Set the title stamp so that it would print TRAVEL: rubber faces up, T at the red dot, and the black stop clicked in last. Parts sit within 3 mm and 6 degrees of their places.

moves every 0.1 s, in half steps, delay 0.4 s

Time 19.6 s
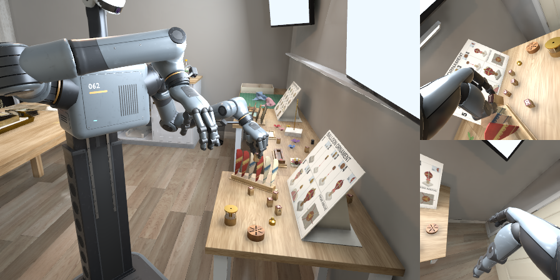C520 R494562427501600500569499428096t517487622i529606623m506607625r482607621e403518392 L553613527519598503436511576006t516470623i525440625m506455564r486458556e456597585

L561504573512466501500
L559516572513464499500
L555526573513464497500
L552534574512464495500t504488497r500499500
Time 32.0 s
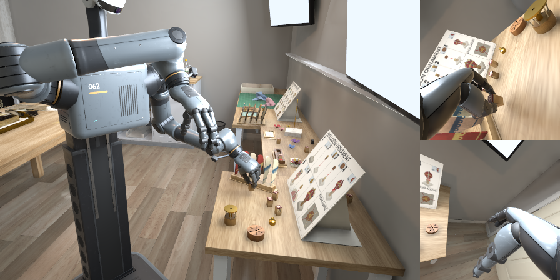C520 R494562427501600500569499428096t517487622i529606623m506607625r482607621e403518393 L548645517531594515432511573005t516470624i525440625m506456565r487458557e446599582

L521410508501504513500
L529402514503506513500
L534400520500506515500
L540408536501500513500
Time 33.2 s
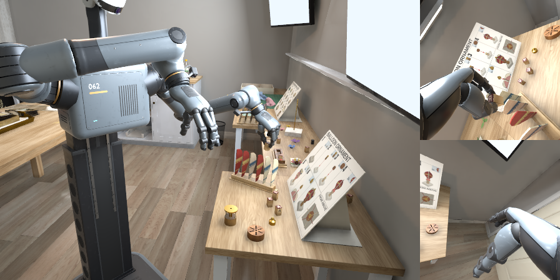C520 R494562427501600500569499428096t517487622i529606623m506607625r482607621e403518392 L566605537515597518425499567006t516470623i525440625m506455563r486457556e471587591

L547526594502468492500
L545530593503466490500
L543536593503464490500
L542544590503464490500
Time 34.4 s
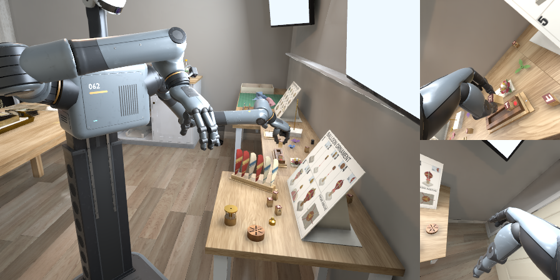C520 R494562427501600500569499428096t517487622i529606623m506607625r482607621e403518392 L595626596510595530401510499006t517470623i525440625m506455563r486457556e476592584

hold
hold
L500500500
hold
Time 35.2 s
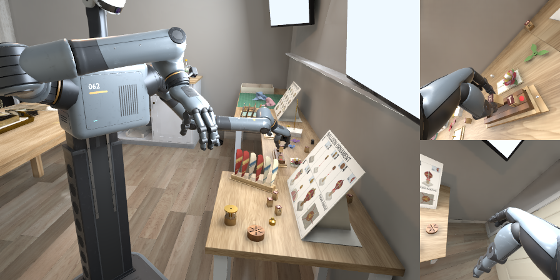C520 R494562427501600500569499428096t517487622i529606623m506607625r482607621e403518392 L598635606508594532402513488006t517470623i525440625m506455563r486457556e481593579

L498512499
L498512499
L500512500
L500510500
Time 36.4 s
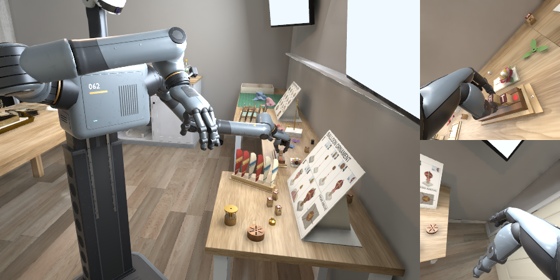C520 R494562427501600500569499428096t517487622i529606623m506607625r482607621e403518393 L598641605508594532403514482006t517470623i525440625m506455563r486457556e482595576

L500512500
L501510498
L500508494
L500504494
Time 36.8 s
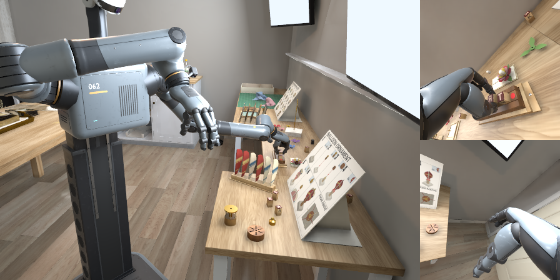C520 R494562427501600500569499428096t517487622i529606623m506607625r482607621e403518392 L598643606508594532403514482006t517470623i525440625m506455563r486457556e482595575

L499504496
Lt505487497
hold
hold
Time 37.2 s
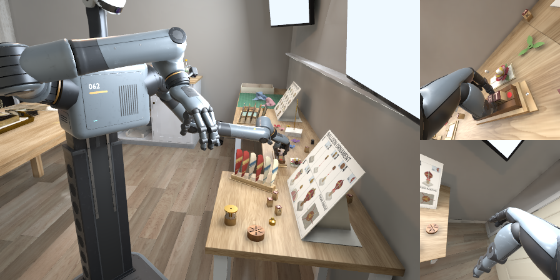C520 R494562427501600500569499428096t517487622i529606623m506607625r482607621e403518392 L598645605508594532403514482005t516470623i525440625m506455563r486457556e482596575

Lt503492498i499509497
Lt501498499i500502499
Lt500501500i500499500
Lt500502500i500499500
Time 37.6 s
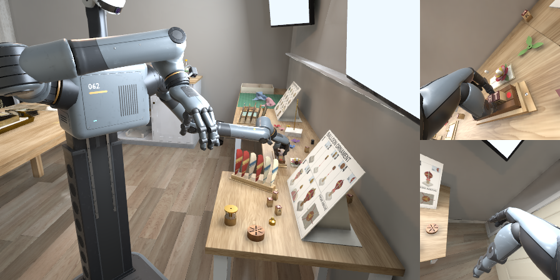C520 R494562427501600500569499428096t517487622i529606623m506607625r482607621e403518393 L598645605508594533403514482005t516470623i525440625m506455563r486457556e482596575

Lt500502500i500499500
Lt500503500i500498500
Lt501508500i501492499m500501503r500501502
Lt501513501i501489500m500500506r500501505
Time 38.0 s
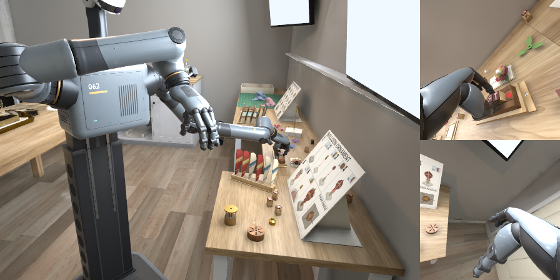C520 R494562427501600500569499428096t517487622i529606623m506607625r482607621e403518392 L598645605508594532403514483007t516471623i525438625m506455563r486457556e482596575

Lt502515501i501491500m500500506r500501505
Lt502513501m500500506r500501506
Li500499500m500500505r500501505
Lt500497500m500501505r500501504
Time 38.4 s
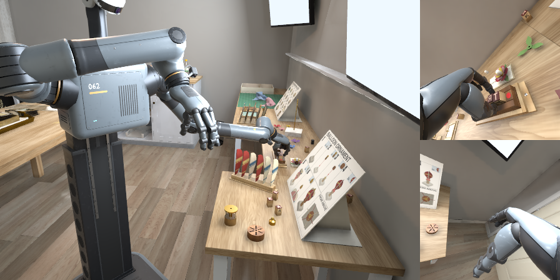C520 R494562427501600500569499428096t517487622i529606623m506607625r482607621e403518392 L598645605508594532403514483015t516475623i526431625m506456566r487458559e482596575

Lt500494500
Lm500500502r500500501
Lt500496500r500500501
Lt500497500
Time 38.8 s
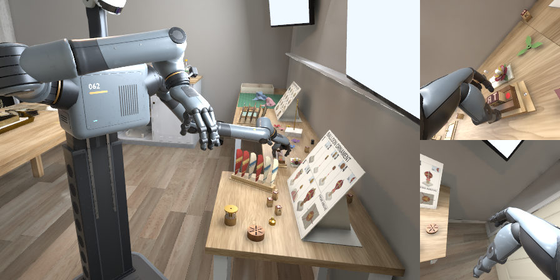C520 R494562427501600500569499428096t517487622i529606623m506607625r482607621e403518392 L598646605508594532403514482029t517487624i526427625m506456572r487460565e482596575

L502496499498498499500
L504482499t500498500
L509464496498494499500
L514444494498490499500t499500500
L519428484499486498500t500501500
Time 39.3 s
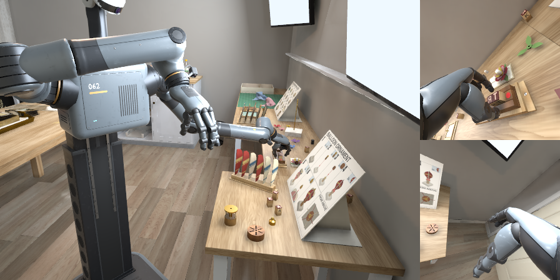C520 R494562427501600500569499428096t517487622i529606623m506607625r482607621e403518393 L598645605507594532403514482023t517481624i526427625m506456575r487460567e482596575

L522414473498482493500
L522410458496476491500
L517414445494470490500
L513426431492468490500e531498463
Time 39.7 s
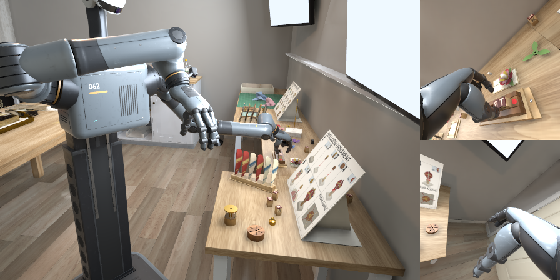C520 R494562427501600500569499428096t517487622i529606623m506607625r482607621e403518393 L600638604507595531404514478021t517480624i526427625m506456575r487460567e484595575

L509446420491466489500e531502456
L504464410488466491500e529506446
L499480404486466492500
L496490401484468491500
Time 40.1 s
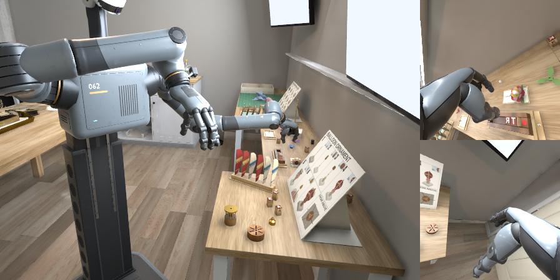C520 R494562427501600500569499428096t517487622i529606623m506607625r482607621e403518393 L604618593508596529411520458022t517480624i526427625m506456575r487460567e491594568

L492502398483468493500
L491508398483468493500
L489514395483468493500
L487520397483468495500
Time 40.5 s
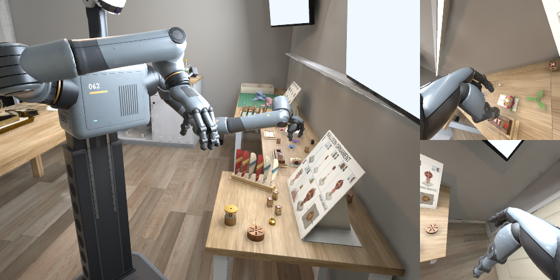C520 R494562427501600499569499428096t517487622i529606623m506607625r482607621e403518393 L605611577509597522425521438022t517480624i526427625m506456575r487460567e495595559

L483522396485468496500
L480524397485468494500
L478526397485466494500
L476528398486466496500
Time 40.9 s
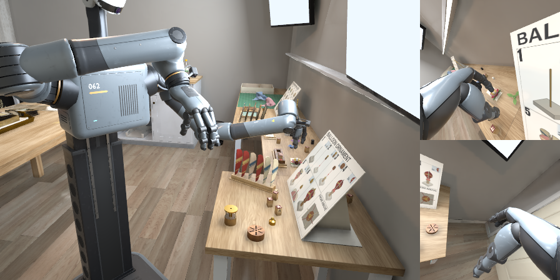C520 R494562427501600499569499428096t517487622i529606623m506607625r482607621e403518393 L603613551511599511446515417022t517480624i526427625m506456575r487460567e499597540

L471530401488466497500
L466532404488466497500
L462534405490464497500
L459536408492464500500
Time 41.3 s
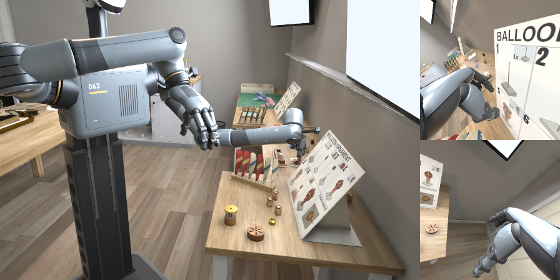C520 R494562427501600499569499428096t517487622i529606623m506607625r482607621e403518393 L599618532514599503465508406022t517480624i526427625m506456575r487460567e499596528

L456538411492464500500
L450538416494464500500
L443540418495464503500
L440538424497466503500
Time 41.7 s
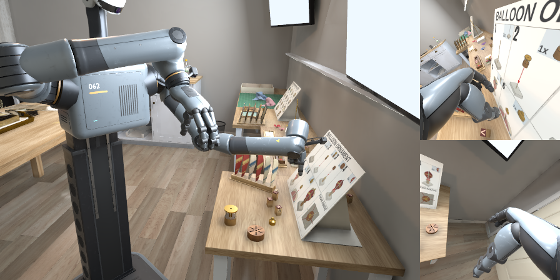C520 R494562427501600499569499428096t517487622i529606623m506607625r482607621e403518393 L592625510517599499491500400022t517480624i526427625m506456575r487460567e498594514

L439534434498470501500
L441526449500476500500
L449516465500484500500
L464510480498490499500
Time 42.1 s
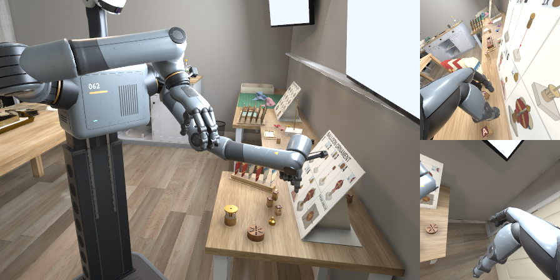C520 R494562427501600500569499428096t517487622i529606623m506607625r482607621e403518393 L580634490517599499522495402022t517481624i526427625m506456575r487460567e495588499

L481506493
hold
hold
L501512511502502501500
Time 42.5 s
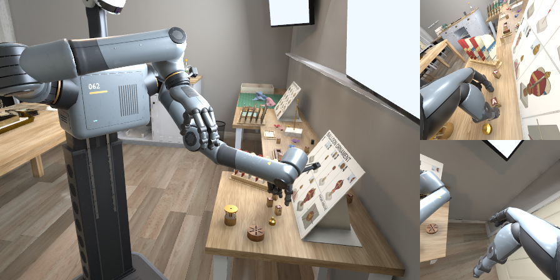C520 R494562427501600500569499428096t517487622i529606623m506607625r482607621e403518393 L569639480517598501537494407022t517481624i526427625m506456575r487460567e490588494

L501524519
L501532521
L502534515500502500500
L504534509
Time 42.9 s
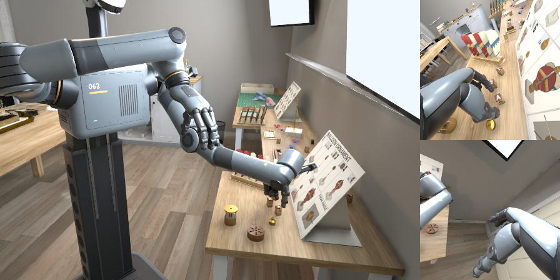C520 R494562427501600500569499428096t517487622i529606623m506607625r482607621e403518392 L567640479517598501538494408022t517481624i526427625m506456575r487460567e489589495

L503528503
L500514500
L500504500500500500500
hold
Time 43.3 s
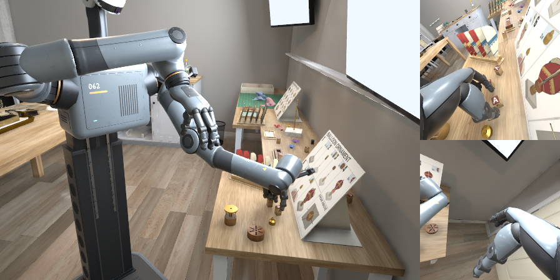C520 R494562427501600500569499428096t517487622i529606623m506607625r482607621e403518392 L568646483517599501537495407022t517481624i526427625m506456575r487460567e489591496

hold
Lt500497500i500503500
Lt500495500i500505500
Lt500495500
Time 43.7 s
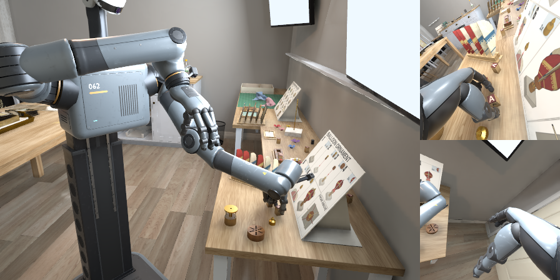C520 R494562427501600500569499428096t517487622i529606623m506607625r482607621e403518392 L568650483517599501536495407022t517481624i526427625m506456575r487460567e490590497

Lt500495500i500505500
Lt500495500i500505500
Lt500496500i500505500
Lt500496500i500505500
Lt500495500i500505500
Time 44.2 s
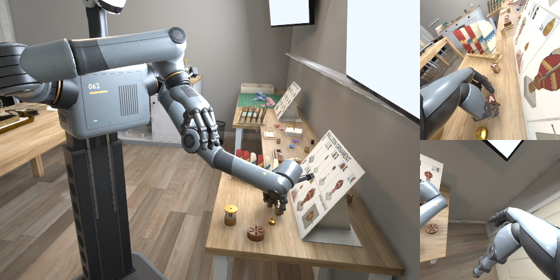C520 R494562427501600500569499428096t517487622i529606623m506607625r482607621e403518392 L568650483517599501536495407015t517476624i525431625m506456575r487460567e490590497

Lt500495500i500505500
Lt500497499i500503499
Lt501492497i499508497m500500498r500500498
Lt502488496i499512495m500500497r500500497
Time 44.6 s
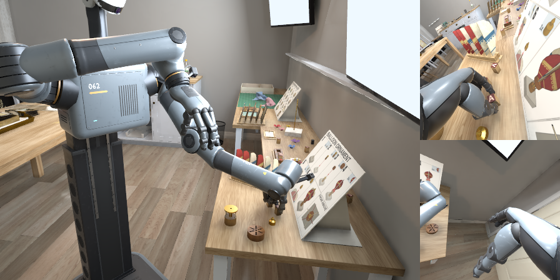C520 R494562427501600500569499428096t517487622i529606623m506607625r482607621e403518392 L568650483517599501536495407008t517471624i525437625m506456575r487460567e490590497

Lt502487496m500500497
L500496500i499512496m500500497r500500497
L500490500m500500497r500500497
L500484500m500500497r500500497
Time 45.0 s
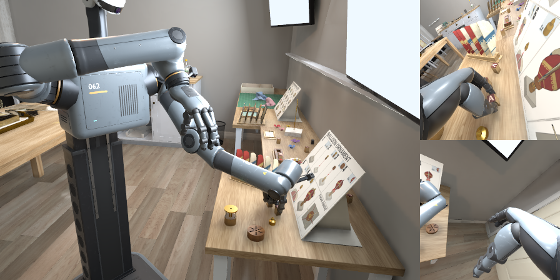C520 R494562427501600500569499428096t517487622i529606623m506607625r482607621e403518392 L568650483517599501536495407006t516470624i525439625m506456575r487460566e490590497

L500480500m500500497r500500497
L500478500
L500482500t504488497m500500497r500499497
L500490500
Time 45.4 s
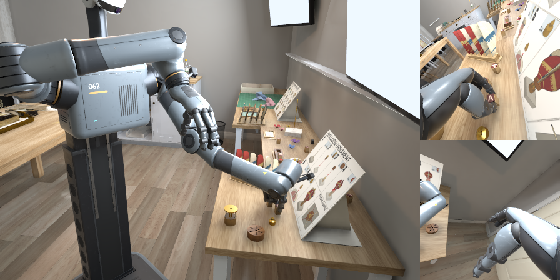C520 R494562427501600500569499428096t517487622i529606623m506607625r482607621e403518392 L568649483517599501536495407004t515469623i525439625m506456570r487460562e489590497

Lm500500497
Lr500499499
hold
L501496502m500499499r500499499
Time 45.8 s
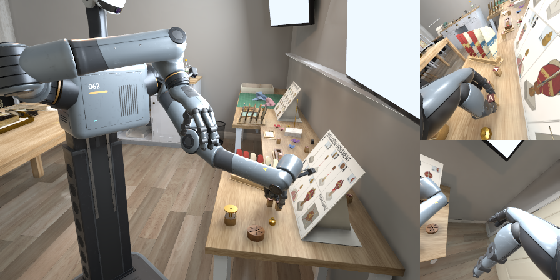C520 R494562427501600500569499428096t517487622i529606623m506607625r482607621e403518392 L568645483517599501536495407004t516469623i525439625m506456567r487459558e489590496

L516484511500508500500
L532468521500516500500
L546456535500524500500
L556448546500528500500
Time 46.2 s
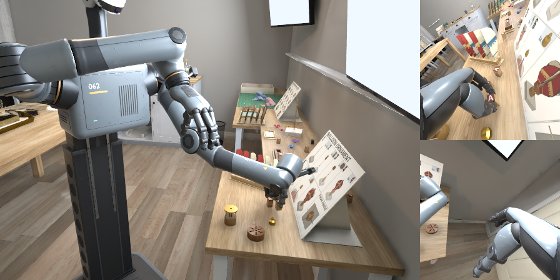C520 R494562427501600500569499428096t517487622i529606623m506607625r482607621e403518392 L568644483517599501536495407005t516469623i525439625m506456564r487458557e489590496

L558444555501532498500
L557444563501534498500e522512549
L555448571501536498500
L552452576500536500500
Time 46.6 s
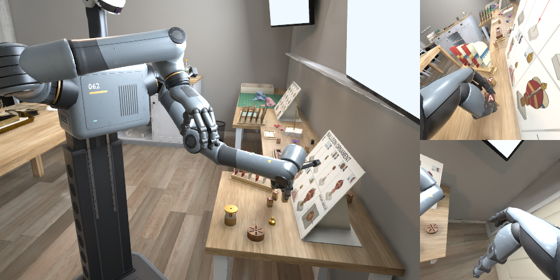C520 R494562427501600500569499428096t517487622i529606623m506607625r482607621e403518392 L577635490517599499521495402005t516469623i525439625m506455564r486458557e492591501

L546458583500536500500
L540462588502536501500
L533468592502536501500t504488497i499513495
L529472597500536500500
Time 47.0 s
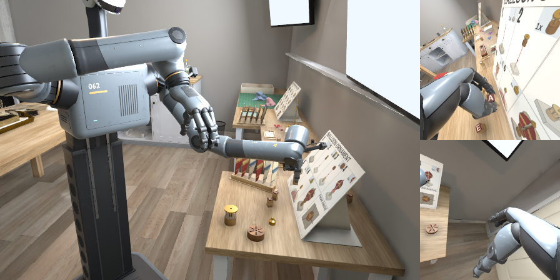C520 R494562427501600500569499428096t517487622i529606623m506607625r482607621e403518392 L588625503517599495498496400005t516469623i525439625m506455564r486458557e496593509

L522480601499534502500
L518484602499534502500
L513490603499534502500
L510492606500534500500
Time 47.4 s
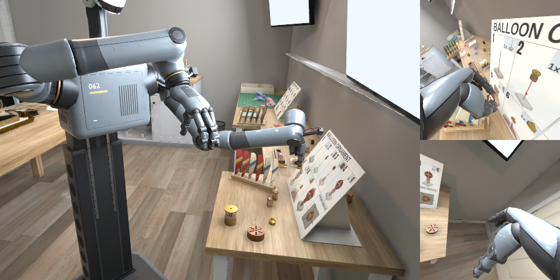C520 R494562427501600500569499428096t517487622i529606623m506607625r482607621e403518392 L596618522514599492471497404005t516469623i525439625m506455564r486458557e498596521

L507498605500534500500
L505502605500534500500
L505508605500534500500
L503512604500534500500e487492571
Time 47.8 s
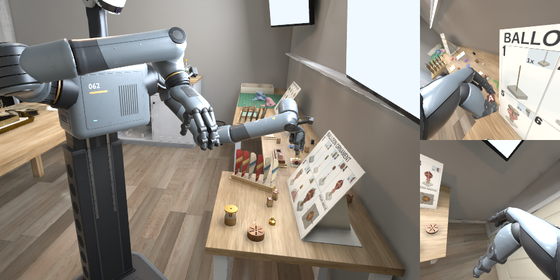C520 R494562427501600500569499428096t517487622i529606623m506607625r482607621e403518392 L600615544509599489447495415005t517469623i525440625m506455564r486458557e498598536

L501518604498534499500
L497522603499534498500
L495528602499534496500
L494534600499534496500
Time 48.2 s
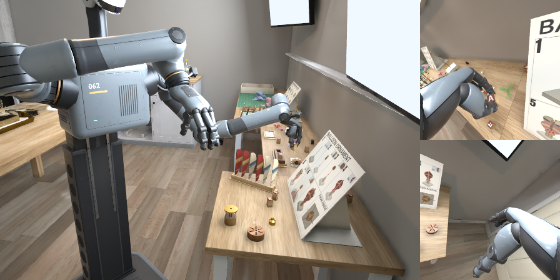C520 R494562427501600500569499428096t517487622i529606623m506607625r482607621e403518392 L601616569505599487425495434005t517469623i525440625m506455564r486458557e495597554

L493540595499534496500
L492544591499534496500
L493544579499532496500
L493540562499526496500
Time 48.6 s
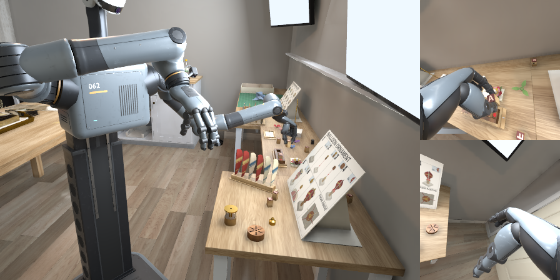C520 R494562427501600500569499428096t517487622i529606623m506607625r482607621e403518392 L600621589503599485412495453005t517469623i525440625m506455564r486458557e492595564

L495536542501520498500
L496528524501516498500
L497514510
hold
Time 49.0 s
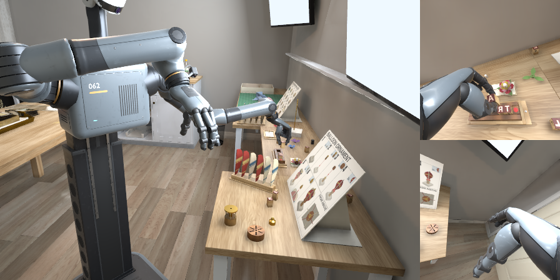C520 R494562427501600500569499428096t517487622i529606623m506607625r482607621e403518392 L599631608502599484402498478005t517469623i525440624m506455564r486458557e493587575

hold
hold
L501502498
L501504496501506502500
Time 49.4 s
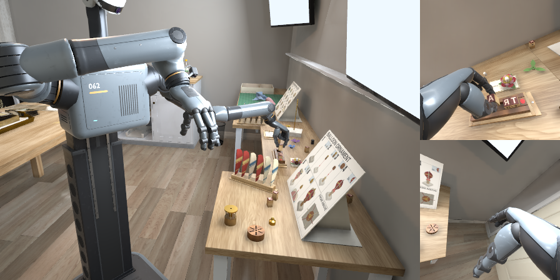C520 R494562427501600500569499428096t517487622i529606623m506607625r482607621e403518392 L598635612501599484401499485005t517469623i525440624m506455564r486458557e495585576

L504508495503512505500
L504508495501514504500
L501510496
L501510498
L500510500502502501500
L500510500
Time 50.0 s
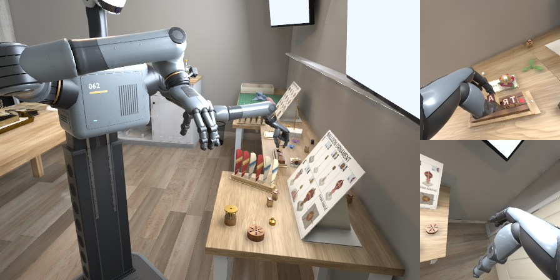C520 R494562427501600500569499428096t517487622i529606623m506607625r482607621e403518392 L599636611499599485401497489005t517469623i525440624m506455564r486458557e496583576

L498512499500500500500
L500512500
L500510500
L500508500
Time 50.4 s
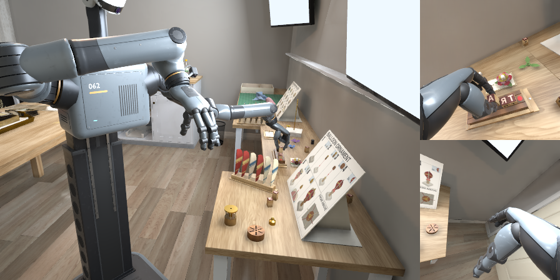C520 R494562427501600500569499428096t517487622i529606623m506607625r482607621e403518392 L599638611497599485400496493005t517469623i525440624m506455564r486458557e498581576

L500510500
L500510500
L500510500
L498512499
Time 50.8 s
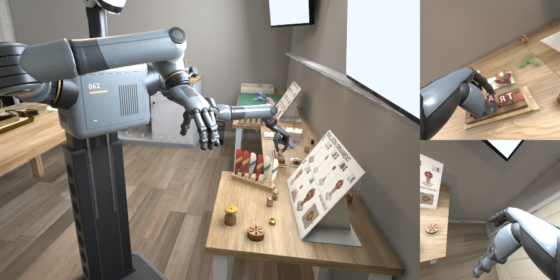C520 R494562427501600500569499428096t517487622i529606623m506607625r482607621e403518392 L599641611497599485400496493005t517469623i525440624m506455564r486458557e499581575

L498512499
L500510500
L501506496
L500504494
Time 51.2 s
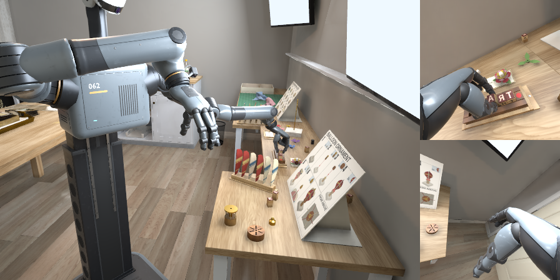C520 R494562427501600500569499428096t517487622i529606623m506607625r482607621e403518392 L599643611497599485400496493005t517469623i525440624m506455564r486458557e500580575

L499502496
L499502498
hold
hold
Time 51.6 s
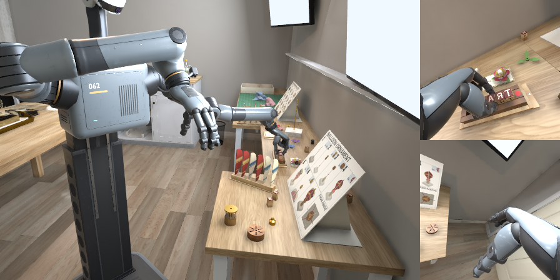C520 R494562427501600500569499428096t517487622i529606623m506607625r482607621e403518392 L599645610497599485400496493005t517469623i525440624m506455564r486458557e500581574

Lt503489497i499510497
Lt501496499i499504499
Lt500501500i500499500
hold
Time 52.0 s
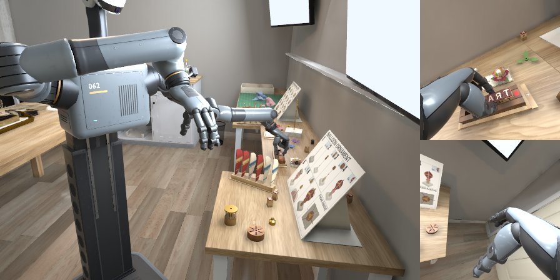C520 R494562427501600500569499428096t517487622i529606623m506607625r482607621e403518392 L599645610497599485400496493005t517469623i525440624m506455564r486458557e500581574

Lt500502500i500498500
Lt500502500i500498500
Lt501505500i501495500m500500501r500500501
Lt500509500i501488500m500501505r500501505
Lt500507500i501487500m500500506r500502506
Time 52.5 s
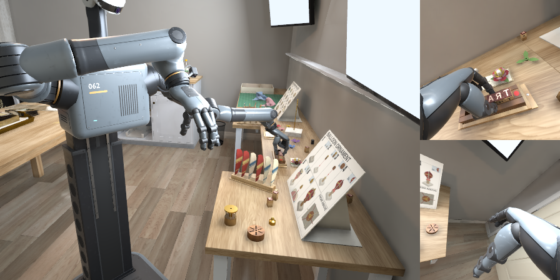C520 R494562427501600500569499428096t517487622i529606623m506607625r482607621e403518392 L599645610497599485400496493008t516471624i525438625m506455564r486458557e500581574

Li501488500m500500506r500502507
Li500498500m500500506r500501505
Li500502500r500500504
Li500504500m500501503
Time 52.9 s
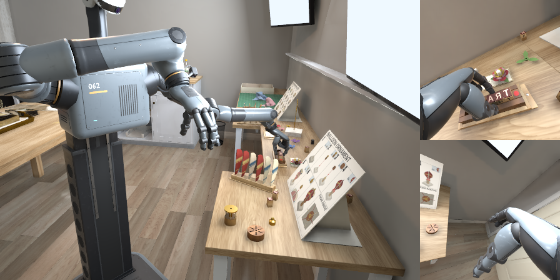C520 R494562427501600500569499428096t517487622i529606623m506607625r482607621e403518392 L599645610497599485400496493018t517478624i526430625m506456567r487458559e500581574

hold
Lm500500501
hold
L500498500
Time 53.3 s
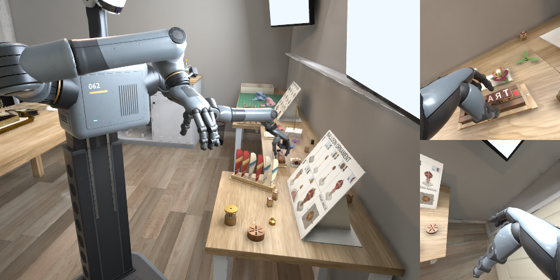C520 R494562427501600500569499428096t517487622i529606623m506607625r482607621e403518392 L599646610497599485400496493023t516480624i526425625m506456574r487460566e500581574

L497486497
L495470495
L492452485502500501500
L489436472
L488426453502500501500
L487426434
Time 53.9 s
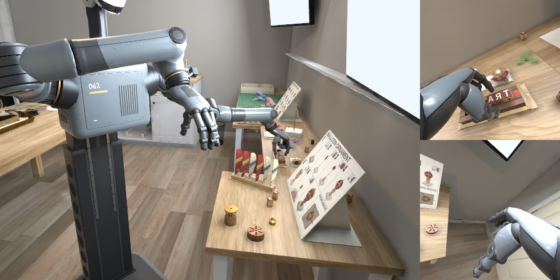C520 R494562427500600500569499428096t517487622i529606623m506607625r482607621e403518392 L598643609497599485400496493022t516480624i526427625m506456575r487460567e498583575

L488434416501502502500
L488446406504502501500
L488454399504504501500
L489460395504504501500
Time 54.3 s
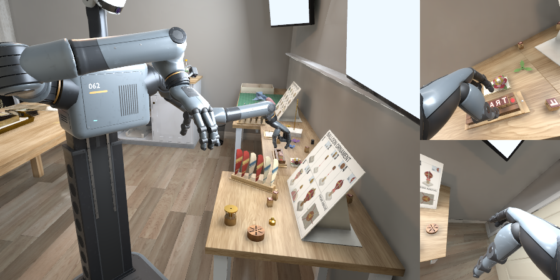C520 R494562427500600500569499428096t517487622i529606623m506607625r482607621e403518393 L596629602497599487400496493022t516480624i526427625m506456575r487460567e490590575

L490464394504506499500
L488468393504506499500
L488470393504506499500
L488472391504506499500
